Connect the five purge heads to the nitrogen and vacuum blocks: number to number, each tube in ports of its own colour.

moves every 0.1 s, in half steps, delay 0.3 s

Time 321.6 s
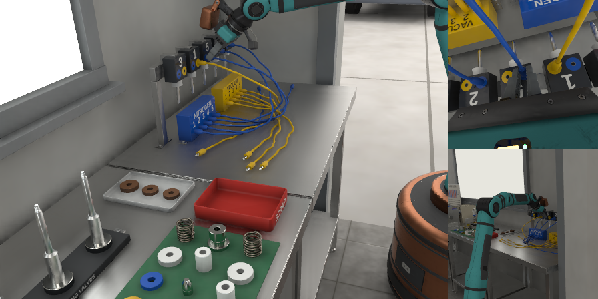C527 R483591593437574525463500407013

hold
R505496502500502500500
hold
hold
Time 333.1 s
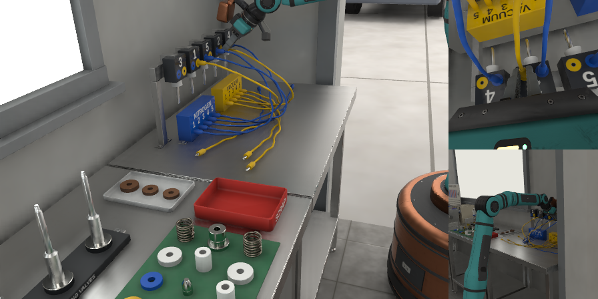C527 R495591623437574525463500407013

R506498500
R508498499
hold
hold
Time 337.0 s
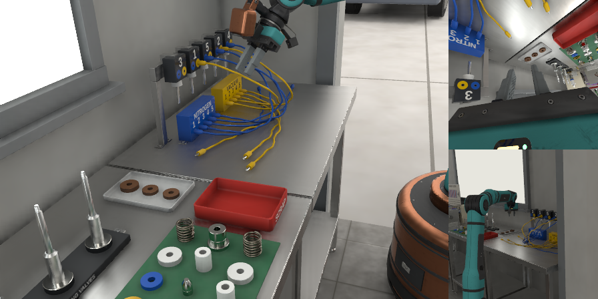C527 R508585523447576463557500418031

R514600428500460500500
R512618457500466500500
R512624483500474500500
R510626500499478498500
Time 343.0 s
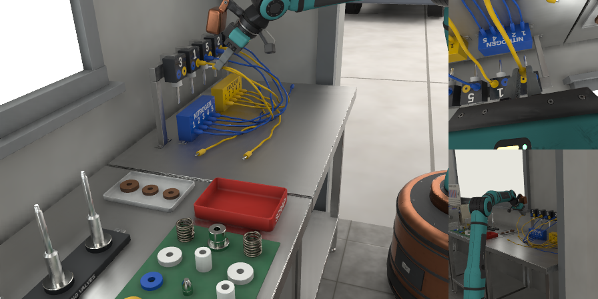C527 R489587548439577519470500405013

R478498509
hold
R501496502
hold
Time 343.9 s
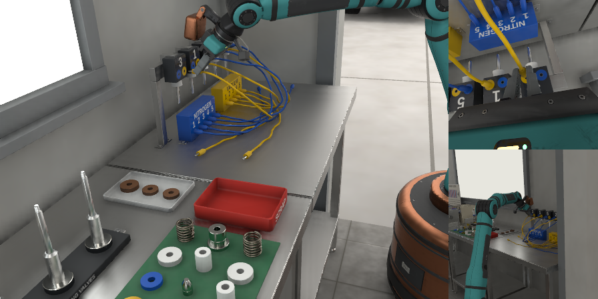C527 R475591554440577524463500407013

R482496509
R482496509
R478496511500500504500
R475498514501500508500
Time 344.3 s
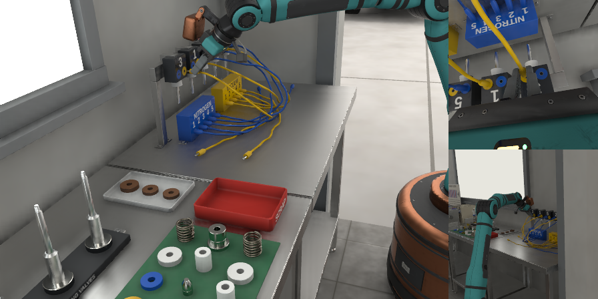C527 R473591555438574525463500407013

R470498516504500511500
R470498516504500509500
R467498515
R471498514
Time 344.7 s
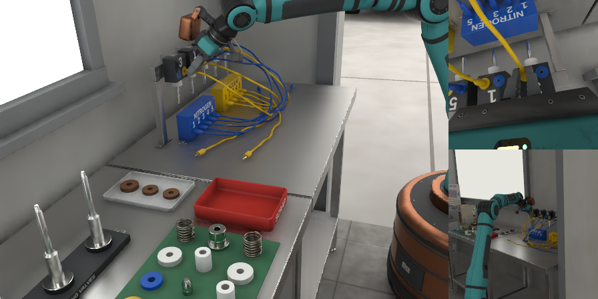C527 R470591556438575525463500407013

R489496504501500502500
R500496500500500500500
R506496498
R508496499
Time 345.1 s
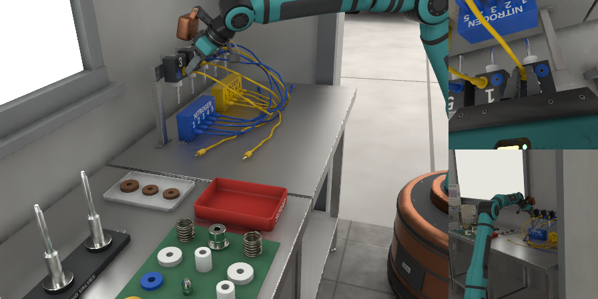C527 R469591557437574525463500407013

R506496500500500500500
hold
hold
hold
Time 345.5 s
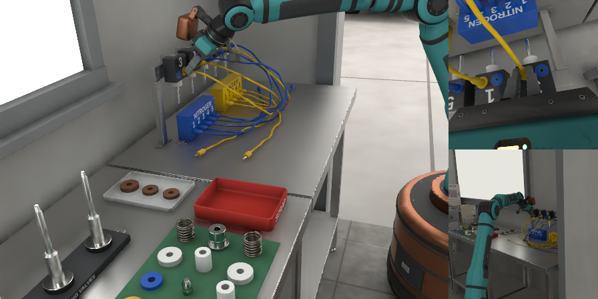C527 R469591557438574525463500407013

R507496501500500500511
hold
hold
hold
R507490497
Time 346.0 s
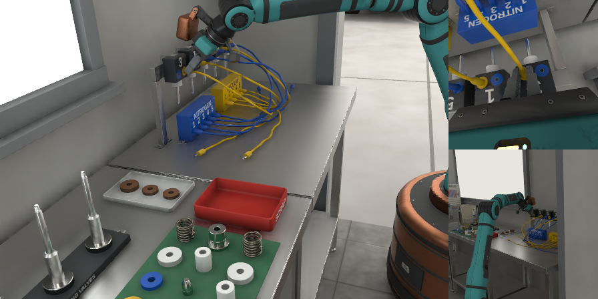C527 R469591557437574525463500407014

R517476493
R533458485500494500507
R550446469500484500500
R557450458500472500500
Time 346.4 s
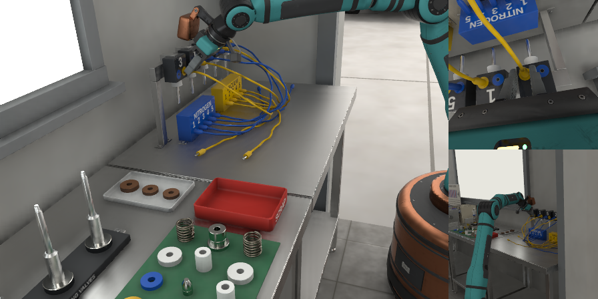C527 R469591557438574525463500407024

R554464450499464498500
R546482448499458498500
R543492448500454498500
R543496447500452498500
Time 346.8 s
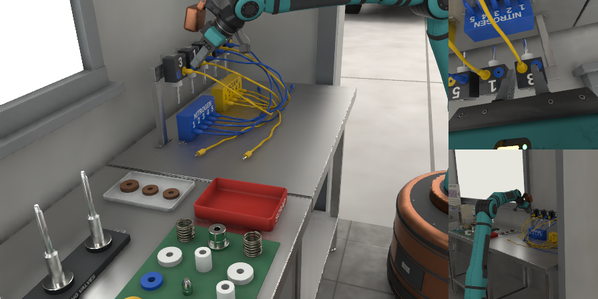C527 R476583552436574520470500405031

R544494447498452498500
R544496446498452498500
R543498447498452500500
R545500448500452500500
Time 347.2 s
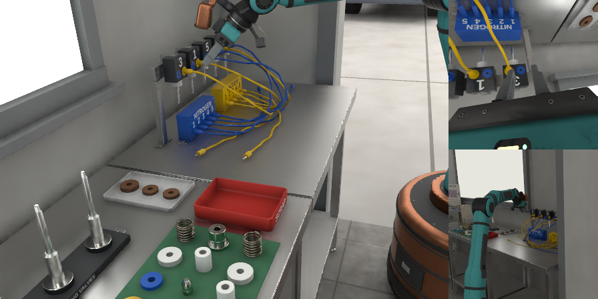C527 R483582543434575503496501400031

R548500447500452498500
R548498448500454498500
R546500448499454497500
R547502448499452497500
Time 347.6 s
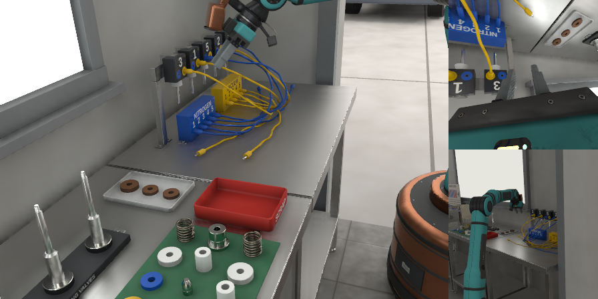C527 R490582534436575484524500403031

R547500447498452499500
R549506450500452500500
R548516453500452500500
R545544459501454498500
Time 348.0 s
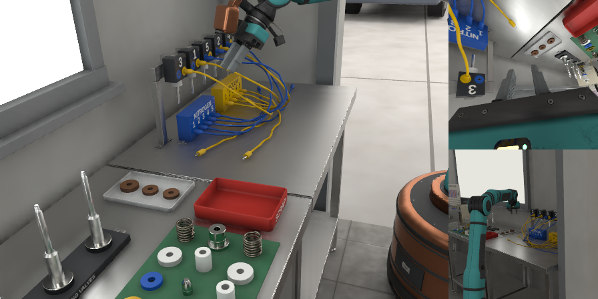C527 R498582525444576468550500413031

R539578468500458497500
R531606481500466497500
R523624496499476498500
R515628506500482500500
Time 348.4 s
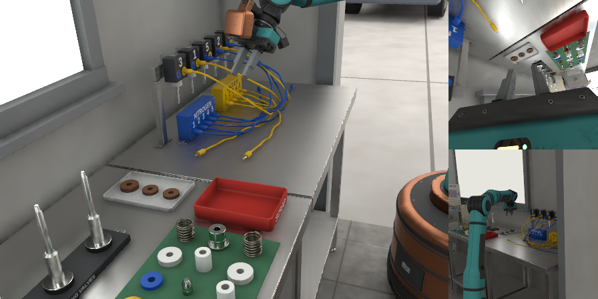C527 R506586517455576454572501431031

R511630512500486500500
R510622515500490500500
R513608520500494500500
R514582522500496500500
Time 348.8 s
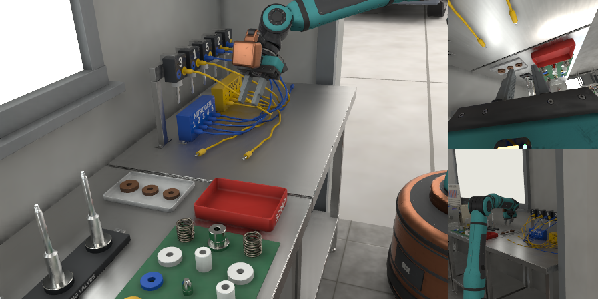C527 R510606514464577447583500444031

R513554520
R508532516
hold
hold
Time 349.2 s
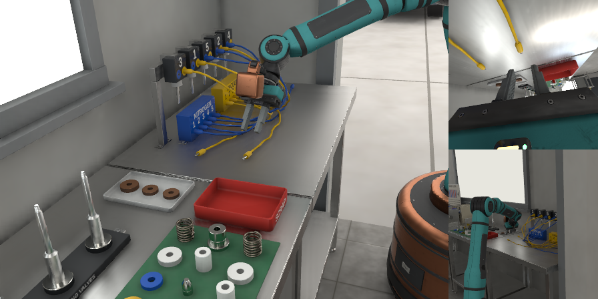C527 R511625517466576445585500448031

hold
hold
R496510489500500500496
R489524478
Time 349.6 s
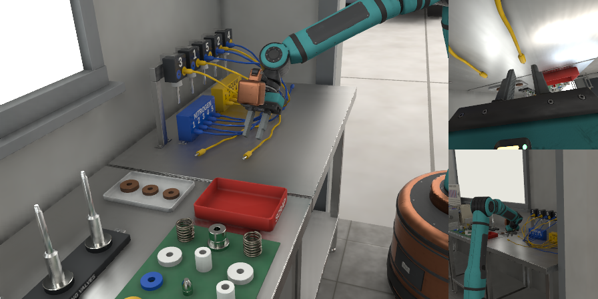C527 R512630519467577445586500448031

R486544473
R488552477
R493544485
R498530492
hold
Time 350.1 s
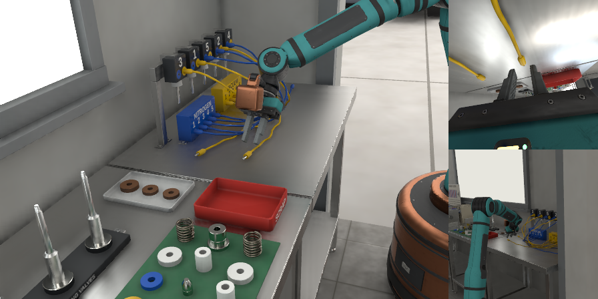C527 R510634517467577445586500448027

hold
hold
R503498501500500500473
hold
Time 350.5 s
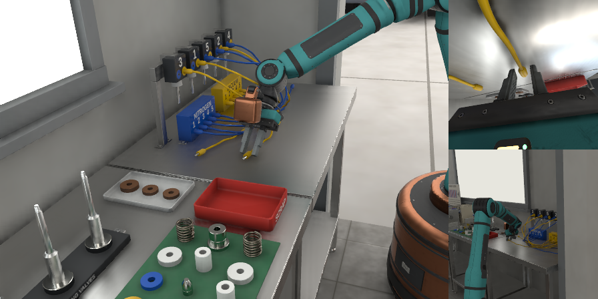C527 R509640515467577445586500448027

hold
hold
hold
hold
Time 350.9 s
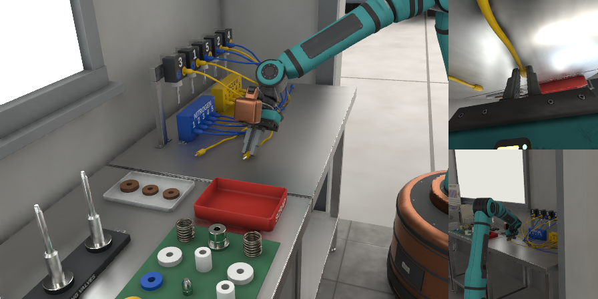C527 R509640515467577445586500448013

R503480501
R501458502
R501422502500502500500
R502394503500506500500
R501376506500508500500
R503364508500510500500
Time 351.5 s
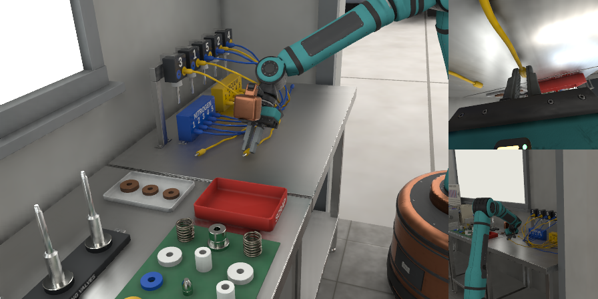C527 R509637515467577445586500448013

R501362513500512500500
R504362517500516500500
R507366532500522500500
R511374546500528503500
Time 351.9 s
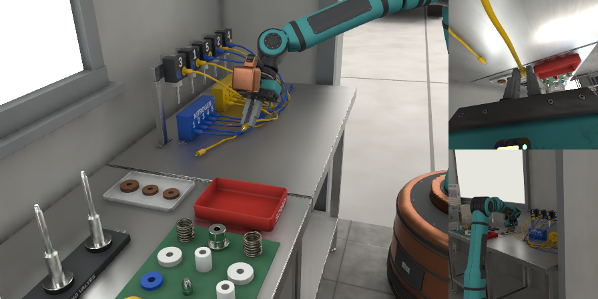C527 R509619515465577446584500445013

R517392565500536503500
R523416580501542502500
R527444593500546500500
R527466600500548500500
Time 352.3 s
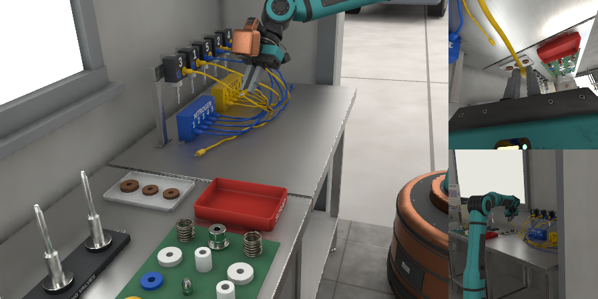C527 R510594521458577452575500434013

R530482602500548500500
R531488602502548501500
R532492603502548501500
R532492604502548501500
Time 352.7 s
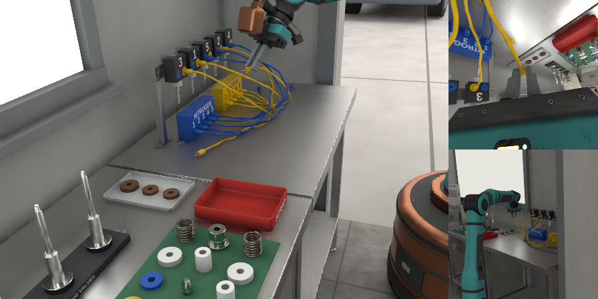C527 R514585537446576464554499416013

R533494603501548498500
R532494604501546498500
R526496604502546501500
R519496603502548500500
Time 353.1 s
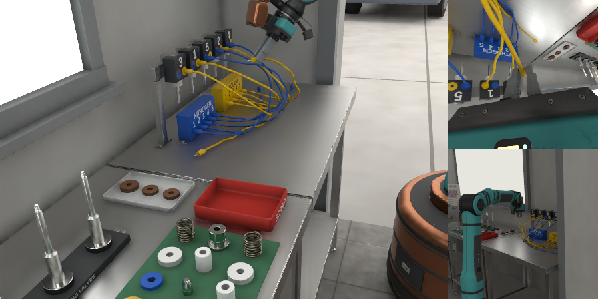C527 R519584554438576481529499404013

R501502603502548500500
R483506599502548500500
R452512597502546500500
R428518591502544500500
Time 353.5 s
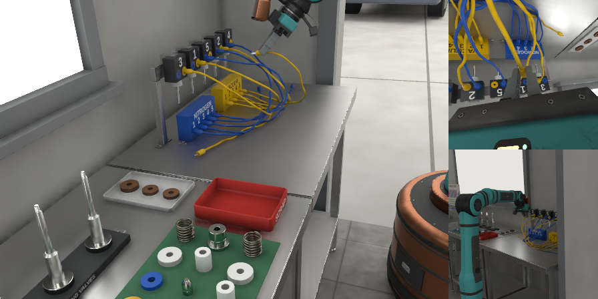C527 R523583570436576496505499400013

R405526578502538500500
R396528565502532500500
R400526551500522500500
R412522540
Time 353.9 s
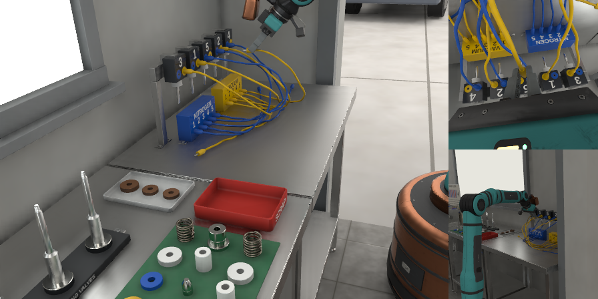C527 R514585588438577516475499403013

R436512528
R456504519
R478498511
hold
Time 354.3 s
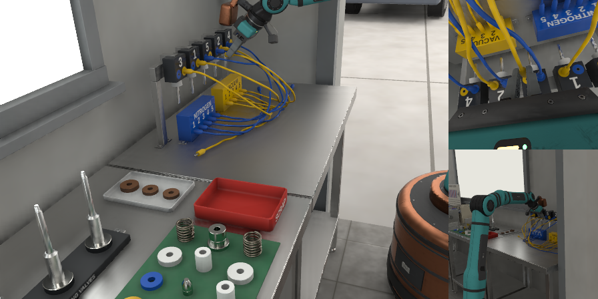C527 R497590597441577523463500407013

hold
R503496501
hold
R501498502
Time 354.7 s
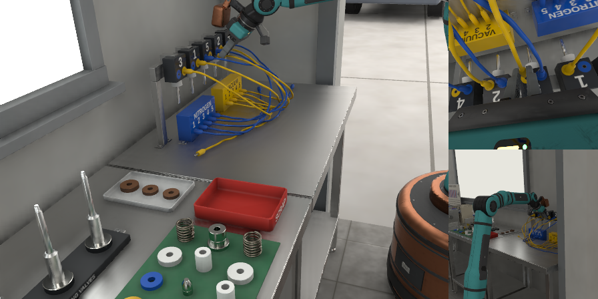C527 R493591598440577523463500407013

R497498503501500504500
R490498506503500507500
R486498508503500507500
R484498508
R482498509
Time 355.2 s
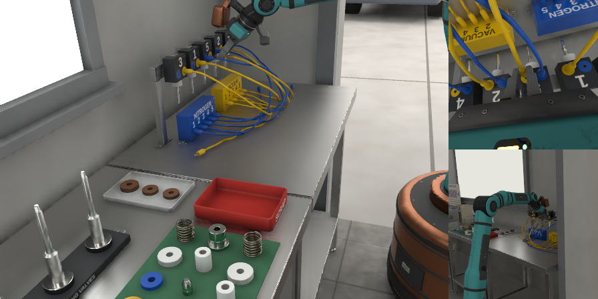C527 R492591599440576524463500407013

R482498509501500502500
R478498511501500504500
R475498514503500507500
R470498516504500509500
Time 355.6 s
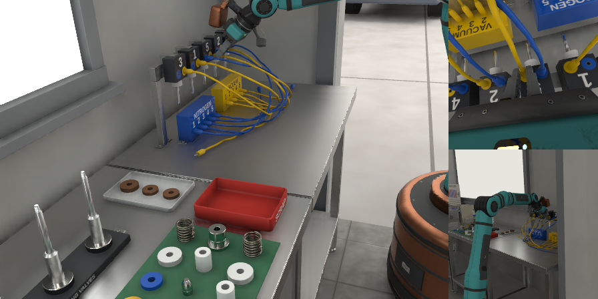C527 R489591600438574524463500407013

R468498517
R467498515
R475498512
R489498504501500504500
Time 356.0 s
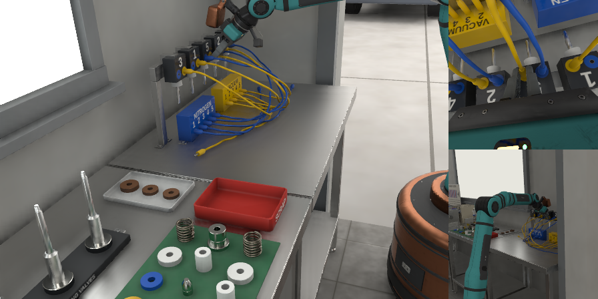C527 R487591601437574525463500407013

R500498500500500500500
R506498498
R508498499
hold
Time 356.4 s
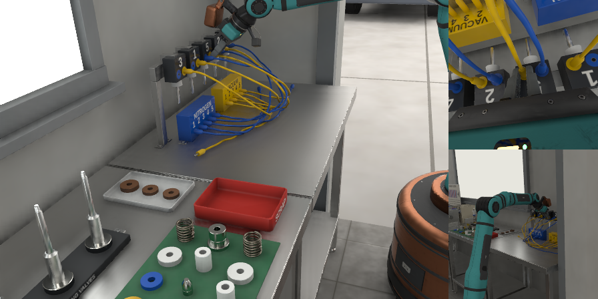C527 R486591601438574525463500407013

hold
R504494500500500500500
hold
hold
hold
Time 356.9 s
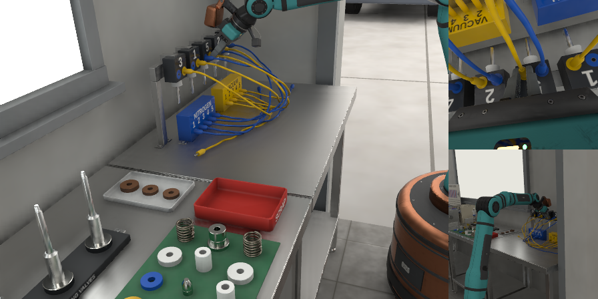C527 R486591601437574525463500407013

R504496500
hold
hold
hold
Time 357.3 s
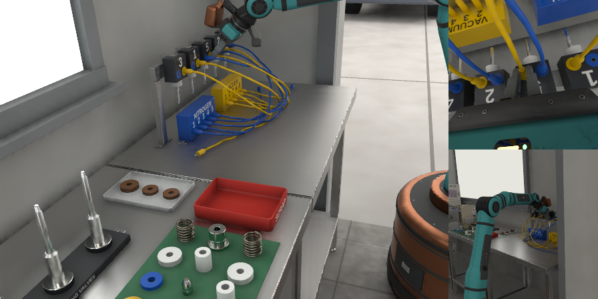C527 R486591601437574525463500407013

R504496500500500500511
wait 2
R509488496
R523474493500500500507
R545458499500508500500
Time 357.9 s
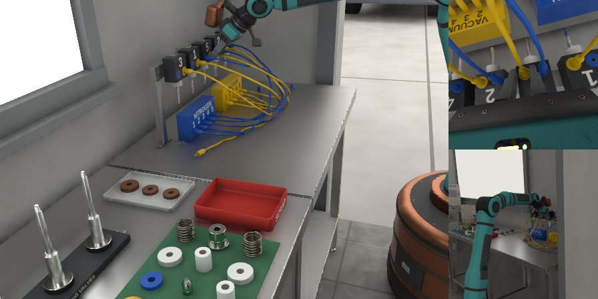C527 R486591601437574525463500407024

R569446518499518498500
R584452541499530498500
R589468563499538498500
R588484577499544498500
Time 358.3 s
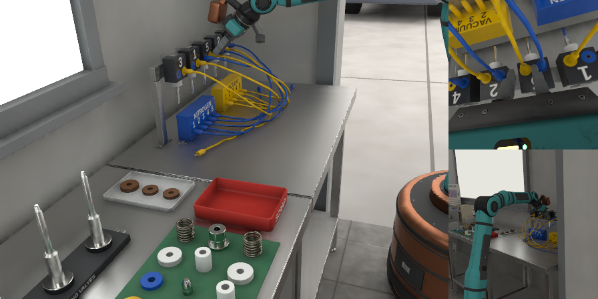C527 R490587601438574526461500408031

R586492582499548498500
R587496584499550498500
R589496586502550499500
R590496586501550499500
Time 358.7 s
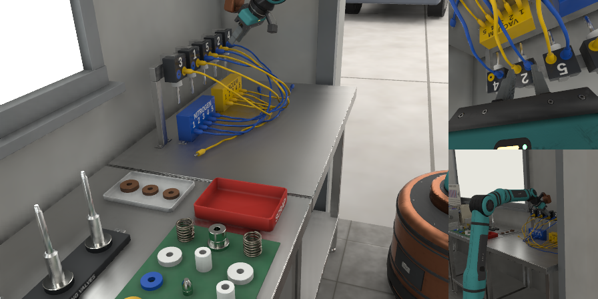C527 R505581611446575538442499419031

R589500583500550497500
R589500584498550499500
R590502584498550499500
R590502583499548497500
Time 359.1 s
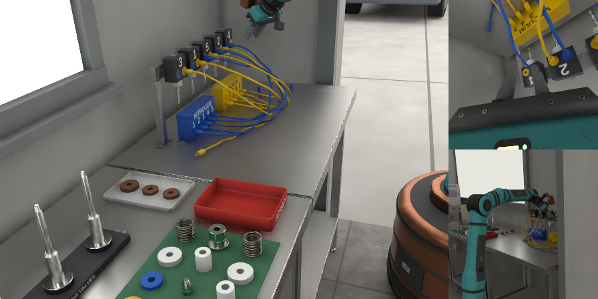C527 R520581626459575552421500439031

R590500582499548497500
R590500580501548498500
R591500580500550500500
R589506578500550500500
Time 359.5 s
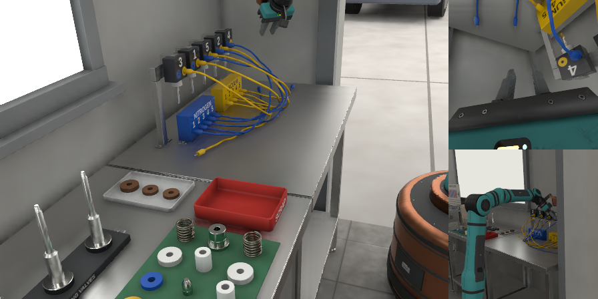C527 R534582640476576560407499464031

R587516578498550500500
R579544566498546498500
R566578551498542498500
R545610531500534498500
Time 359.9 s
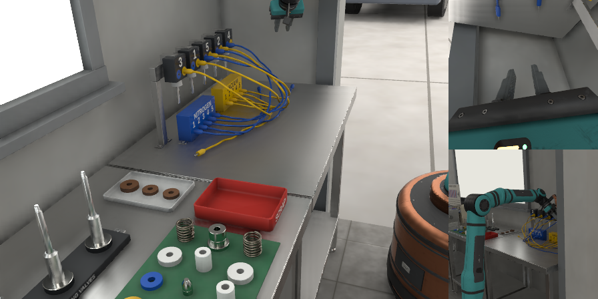C527 R548582652492576564401499488031

R523628512500526498500
R510634497500518498500
R502634489500514500500
R498626482500510500500
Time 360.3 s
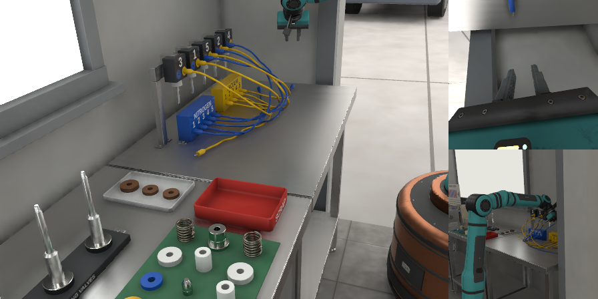C527 R560596661510577563401500515031

R495610477
R494584475500504500500
R495558479
R497532486
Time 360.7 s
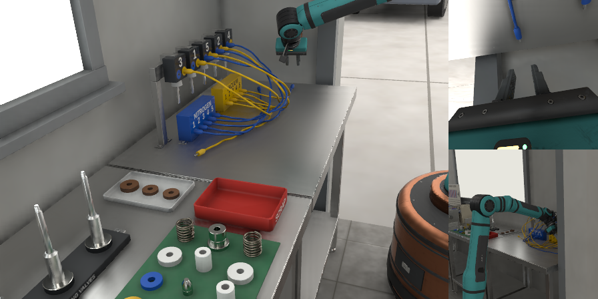C527 R560617660515577563403500523031

hold
R501502498
hold
hold
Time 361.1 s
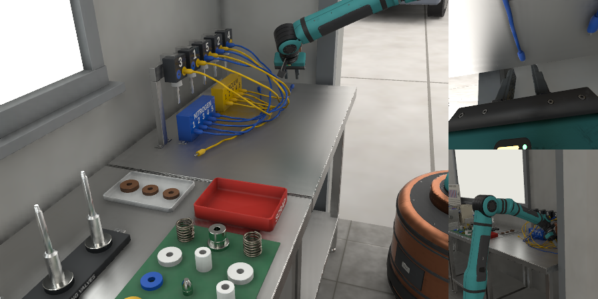C527 R558629656516576563403500525031

R505512511500500500496
R507526521500502500500
R508544525
R507552519
R505544511
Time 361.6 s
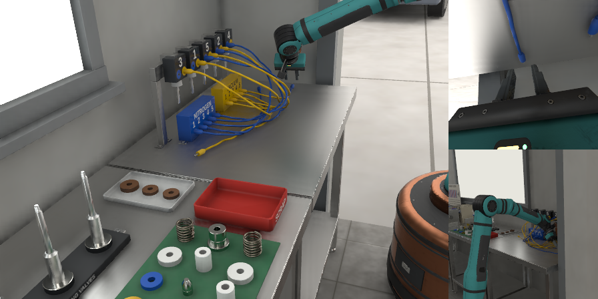C527 R559631657516576562403500525027

R503530505
R502512501
R502504499
hold
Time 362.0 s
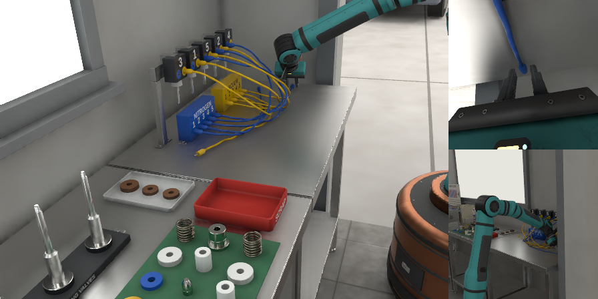C527 R559639660517577562403500526027

R502498499500500500473
hold
hold
hold
